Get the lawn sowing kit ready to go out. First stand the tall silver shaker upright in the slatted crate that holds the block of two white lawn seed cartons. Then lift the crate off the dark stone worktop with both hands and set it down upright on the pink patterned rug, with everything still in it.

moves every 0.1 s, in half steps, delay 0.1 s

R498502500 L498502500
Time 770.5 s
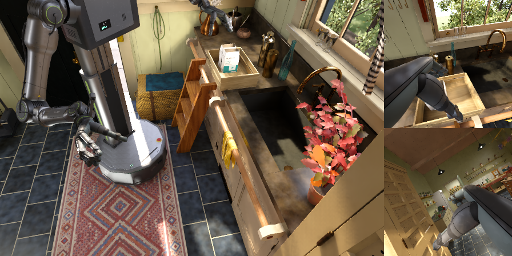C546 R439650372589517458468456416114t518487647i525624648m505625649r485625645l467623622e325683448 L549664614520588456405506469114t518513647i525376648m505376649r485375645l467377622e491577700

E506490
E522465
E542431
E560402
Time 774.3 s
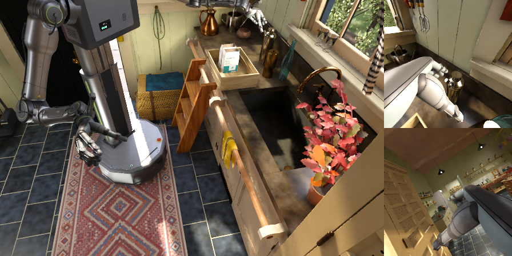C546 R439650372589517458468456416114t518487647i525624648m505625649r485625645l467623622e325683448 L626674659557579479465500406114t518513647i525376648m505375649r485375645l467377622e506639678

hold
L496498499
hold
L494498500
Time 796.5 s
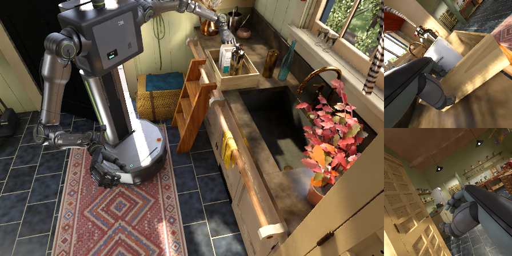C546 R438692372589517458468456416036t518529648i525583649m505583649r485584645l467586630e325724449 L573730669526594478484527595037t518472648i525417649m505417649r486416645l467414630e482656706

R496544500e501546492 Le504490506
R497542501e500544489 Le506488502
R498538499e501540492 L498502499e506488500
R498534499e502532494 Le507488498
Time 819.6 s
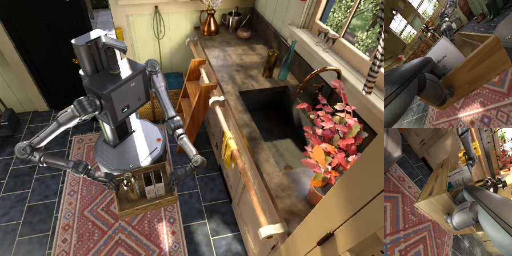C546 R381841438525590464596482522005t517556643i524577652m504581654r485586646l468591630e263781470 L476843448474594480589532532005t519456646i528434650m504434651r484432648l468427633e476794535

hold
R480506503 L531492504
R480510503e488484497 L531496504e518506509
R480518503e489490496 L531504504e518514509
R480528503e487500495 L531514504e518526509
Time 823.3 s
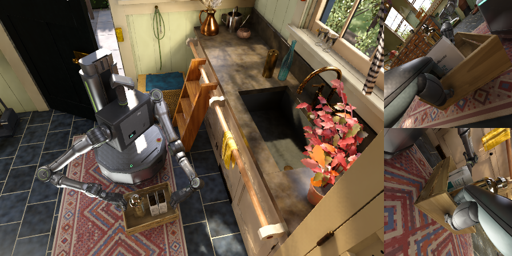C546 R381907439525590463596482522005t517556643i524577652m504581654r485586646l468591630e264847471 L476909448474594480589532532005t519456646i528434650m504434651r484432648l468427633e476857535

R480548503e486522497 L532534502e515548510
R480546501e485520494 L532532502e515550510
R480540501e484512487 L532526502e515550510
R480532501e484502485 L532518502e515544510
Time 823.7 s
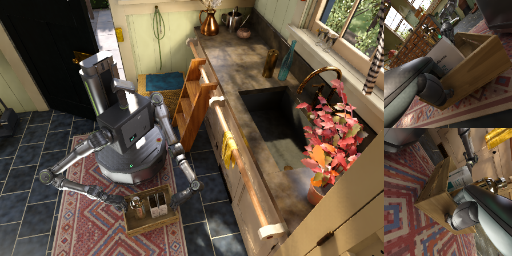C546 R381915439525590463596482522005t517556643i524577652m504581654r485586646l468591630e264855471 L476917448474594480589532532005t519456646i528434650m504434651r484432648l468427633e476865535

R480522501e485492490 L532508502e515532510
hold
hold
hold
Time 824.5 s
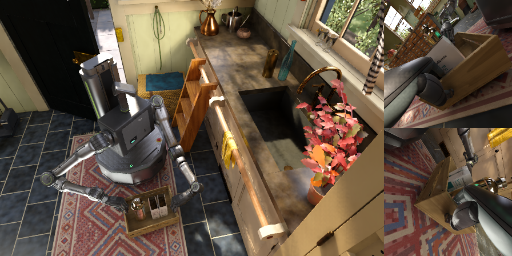C546 R381921439525590463596483522005t517556643i524577652m504581654r485586646l468591630e264860471 L476923448474594480589532532005t519456646i528435650m504434651r484432648l468427633e476871535

R480530501 L533518502
R480532501 L532518500
R480532501 L532518500
R480530501 L532516500
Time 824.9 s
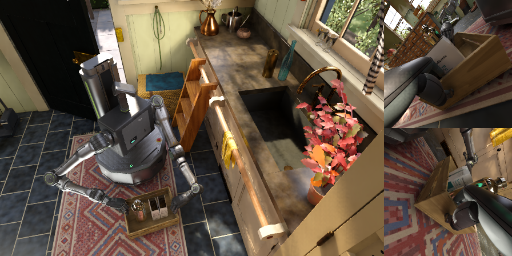C546 R381926439525590463596483522005t517556643i524577652m504580654r485586646l468591630e265866476 L476928448474594480589532532005t519456646i528435650m504434651r484432648l468428633e477870534

R480526501 L533516502
R480522501r501493498 L533518502
hold
hold
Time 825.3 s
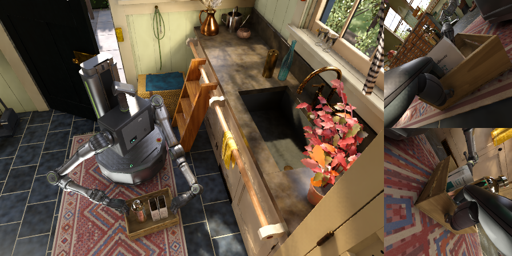C546 R381930439525589463596482522005t517556643i524577652m504580653r485585646l468590630e266870480 L476930448474594478590532531004t519456646i528434650m504434651r484432647l469427632e477869534

hold
R488508504503498503500t503510495i500479493m501482494r500495499 L523512503504490501500t501484494i496514494m501511495r501508497l500506499
R496506505503492503500t501503498i500493498m500494498r500498500l500499500 L514510501506492502500t500495498i499505498m500504498r500503499l500503499
R504504506501488503500t501500500i500501500m500501500r500501500l500501500 L506506502506494502500t500501500i501500500m500501500r501500500l499500500
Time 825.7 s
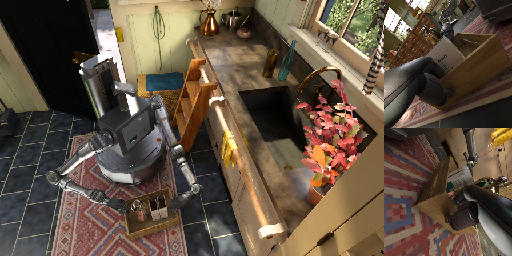C546 R381930439526589463595482524005t517555643i524576652m504580653r485584646l468590630e266870480 L476930448475594477590532531005t519456645i526433650m504433651r484431648l470426633e477869534

R510502506501486503500t501500500 L499502502i501500500m500500499r500500499l501500500
R513498505501488503500i500502500m500502500r500503500l500502500 L494502500503496503500t500501500m500500499l499500500
R512498503500490500500t502501499m500502500l500502500 L494502500501498503500t500501500i500500499m500500499r500499500l499499500
R510500502t502502499i500504500m500504500r500504500l500504500 L494500500t500502500i500497500m500497500r500497500l501499499
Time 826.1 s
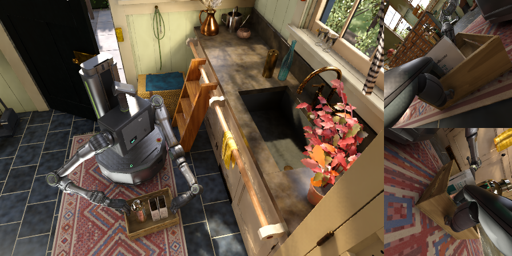C546 R383930439527590466594483531013t515549645i524578652m504581653r485587646l468591630e267869476 L476930448474594479589532532009t519459646i528433650m504432651r484430647l469425632e477870534

R506502500500498500500t502496500i500505499m501503499r500506500l500507500 Lt500507501i500492500m500493500r501494499l502499498
Rt503487501i500505498m501502497r500507499l500509500 Lt500513502i499488500m501488499r501493498l499493499
Rt503479502i501505498m501503497r500508499 L500502500t499518501i498488499m501488498r501492498l497489499
R502502501t502479502i501505499m500503498r500507499l500505500 Lt499514501i498489499m500489499r500491499l498490499
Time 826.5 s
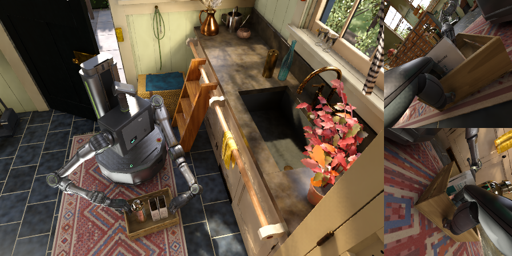C546 R384930440528590466593483532027t518538646i524583650m505584651r485594645l468601630e268870475 L475930448474594479589532533029t519469647i527423650m505422650r485423646l470420631e476870534

Rt500490501i501502499m500501499r500503500l500502500 Lt499506501r500491499l499493499
R500498500t499499500l500503500 L502496501t500499500i499498500m500499500r500496500l499498499
R500482500t499499501i500503500m500503500r500503500l500501500 L502484501t500501500i499497500m500497500r500495500l499497500
R500462500t500494500i500507500m500507499r500507500l500504499 L500466500t500505500i500494500m500494500r500493500l500494500
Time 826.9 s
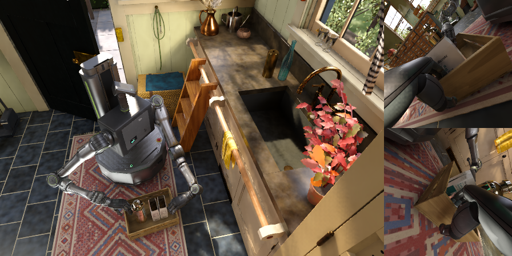C546 R384929440528590466593483532044t518525648i525586649m505586649r485598645l468606630e268870475 L475929448474594479589532533046t518478648i525415649m505415649r485414645l467412630e476870534

R500438500504496500500t500491500i500510500m500509499r500510500l499509497 L500446500t500509500i500491500m500491500r500491500l500491500
R499424497511492500500t500492500m500508500 L500432500t500509500i500491500m500491500r500491500l500491500
R493428495515488500500i500504500r500502500 L500436500t500505500
R488446491515488500500r500499500l501500500 L500446500t500501500
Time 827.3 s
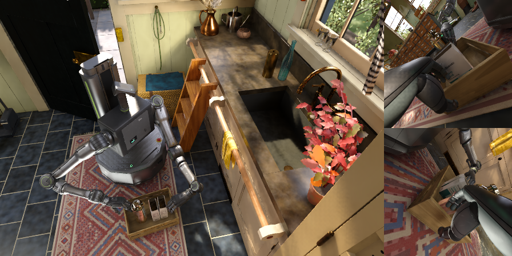C546 R384918439529591470592482534063t518515648i525596649m505597649r485608645l467614627e266859465 L475920448474594479589532533065t518487648i525404649m504405649r485403645l467401630e475872535

R484462487513490501500r500498500l500499501 L499456502t500499500
R481468484513490501500r500497500l500498501 L500460500t500498500
R481468484513490501500l500498501 L500460500
R481476484513490501500r500497500l500498501 L502464501
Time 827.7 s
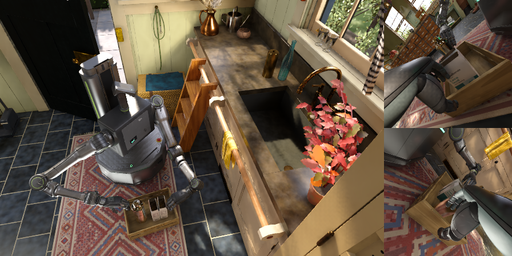C546 R381911438530593481590479539065t518514648i525597649m505598649r485606645l467613628e265838449 L475911448474594479589532533066t518486648i525403649m504403649r485402645l467400630e474873535

R479488483511492500500r500497500l500497501 L504468501
R477498482509494499500r500497500 L506474502
R475500482509494499500r500497500l500498501 L507476503
R476500480508494501500l500498501 L507476503
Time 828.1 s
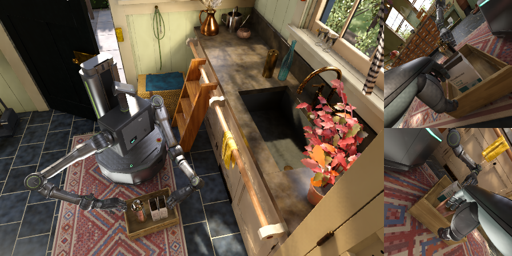C546 R377909435531594489588476542065t518514648i525597649m505598649r485602645l467609629e267823442 L476906448474594479589532533066t518486648i525403649m504403649r485402645l467400630e475872535

R478500480508492501500r500497500 L507476503
R477502482510492502500l500497501 L507476503
R475502482511492500500r500498500 L507474503
R459502469517488500500l499500500 L517460507
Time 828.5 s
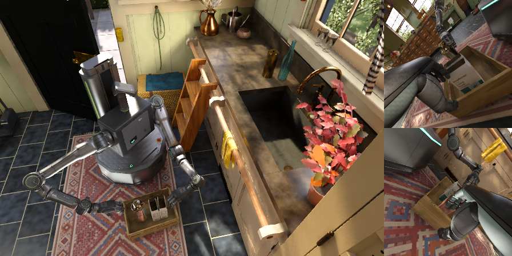C546 R372909432531595496586474545065t518514648i525597649m505598649r485599645l467606630e269817439 L477901449474594479589532533066t518486648i525403649m504403649r485402645l467400630e476871535

R439500452523484501500r500499500l500498500 L526440510
R425500440526480500500l499500499 L535426514
R417500437526480500500l500497500 L540420514
R423500446519486501500l500497500 L537426515
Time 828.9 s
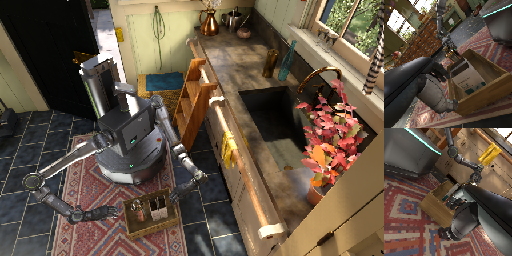C546 R362908424531594512581467549065t518514648i525597649m505598649r485598645l467605630e270815436 L482890450474594479589532533066t518486648i525403649m504403649r485402645l467400630e480868535

R434500455l500496500 L530438512
R455500472 L520460508
R477502487501498503500l500499500 L509480504
hold
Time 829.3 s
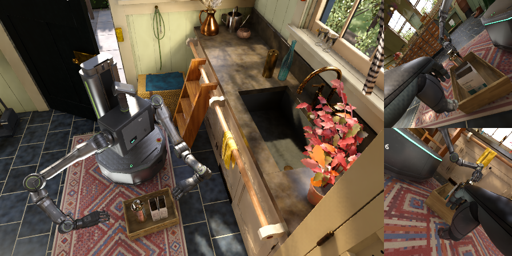C546 R351908417530593519578464550065t518514648i525597649m505598649r485598645l467600630e271817436 L487880452474594479589532533066t518486648i525403649m504403649r485402645l467400630e486863535

hold
hold
R500500500
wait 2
R503502499 L502502501
R504502500
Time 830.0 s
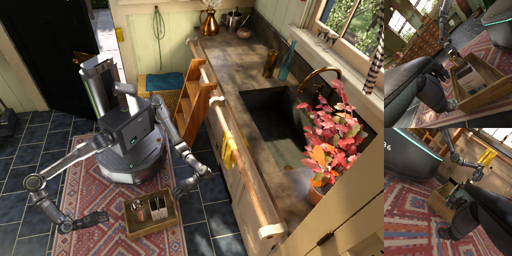C546 R350908417530593520578464551065t518514648i525597649m505598649r485598645l467600630e271817436 L487880452474594479589532533066t518486648i525403649m504403649r485402645l467400630e487863535

hold
hold
hold
hold
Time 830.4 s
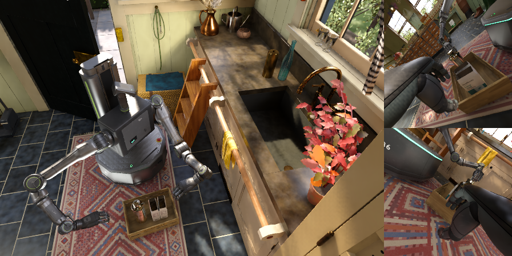C546 R351908417530593520578464551065t518514648i525597649m505598649r485598645l467600630e271818436 L487880452474594479589532533066t518486648i525403649m504403649r485402645l467400630e487863535

hold
hold
hold
hold
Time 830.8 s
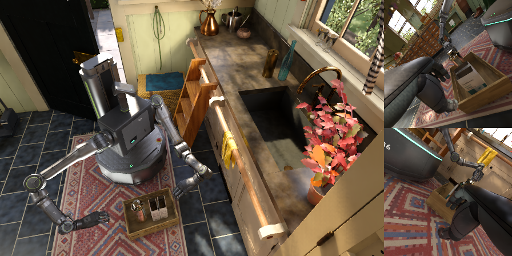C546 R351909417530593520578464551065t518514648i525597649m505598649r485598645l467600630e271818436 L487880452474594479589532533066t518486648i525403649m504403649r485402645l467400630e487863535

hold
hold
hold
hold
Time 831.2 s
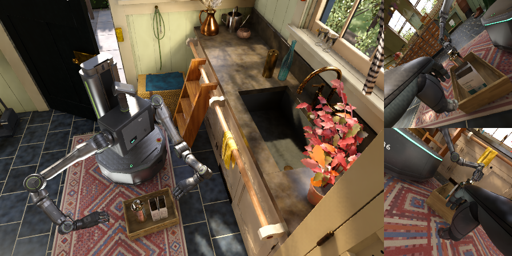C546 R351909417530593520578464551065t518514648i525597649m505598649r485598645l467600630e271818436 L487880452474594479589532533066t518486648i525403649m504403649r485402645l467400630e487863535

done
